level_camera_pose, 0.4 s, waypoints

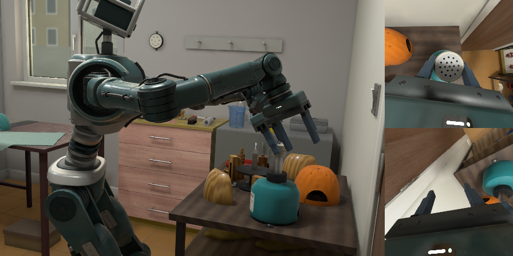R 286 199 956, 47 87 -13, -62 43 65, 70. L 282 261 1150, 46 83 -33, -59 0 -81, 59. Base. Camera 1284, 1 18 98, 100 -5 0
R571550489547587487438543565070 L571565538546583467441500419059 B500500500

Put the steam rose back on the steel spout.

L571569538546583467441500419049
